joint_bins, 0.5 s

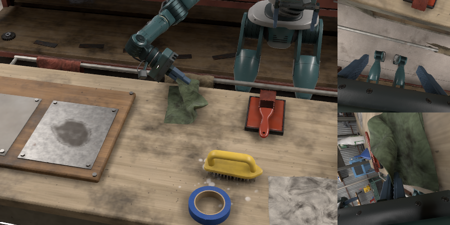R joints 61 39 -31 43 106 -93 2, 601 -306 910, 16 85 -49, 0 -50 -87, 3. L joints 112 18 -86 92 -68 100 -104, 416 24 1058, 0 0 -100, 0 -100 0, 110. Torso joints 318. Camera 1872 -56 1902, -73 -18 -66, -22 98 -2

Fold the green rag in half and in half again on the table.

124 130 128 122 146 131 121 0 128 128 128 128 128 128 128 255 128
